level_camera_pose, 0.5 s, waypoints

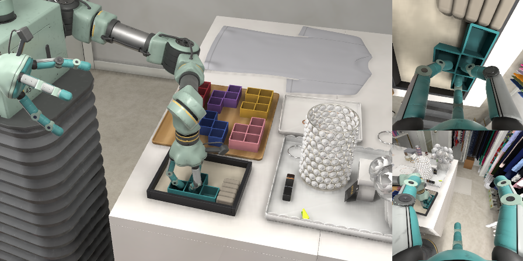R -252 619 947, 91 39 -12, -27 33 -90, 142, tips 0 -82 147, 71 41 147, -71 41 147. L -24 1021 1144, 1 100 1, 47 0 -88, 22, tips 0 16 145, 18 -9 146, -18 -9 146. Base. Camera 1059, 0 59 80, 100 1 0
R437655487591539488473533410142t500500500i500500500m500500500 L494755536501600501547500412022t500500500i500500500m500500500 B500500500

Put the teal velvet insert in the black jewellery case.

L494753536501600501547500412027t500506501i501498500m500498500
